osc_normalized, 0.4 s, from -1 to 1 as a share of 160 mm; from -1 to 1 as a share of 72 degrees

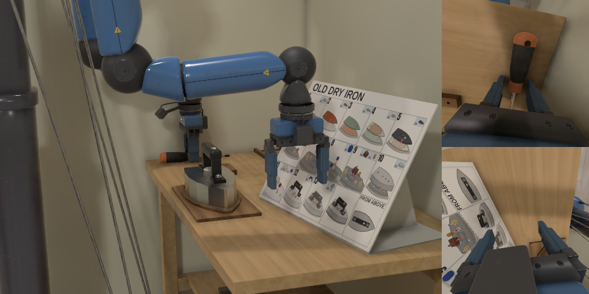R 420 -300 912, 0 1 -100, -100 0 0, 94. L 358 378 814, 0 0 -100, 2 100 0, 46. Base. Camera -77 -1615 1296, 25 94 -22, 97 -26 -3

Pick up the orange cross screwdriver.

[0.000, 0.000, 0.000, 0.000, 0.000, 0.000, -1.00, -0.001, -0.001, -0.003, 0.000, 0.000, 0.000, 0.99, 0.000, 0.000, 0.000]
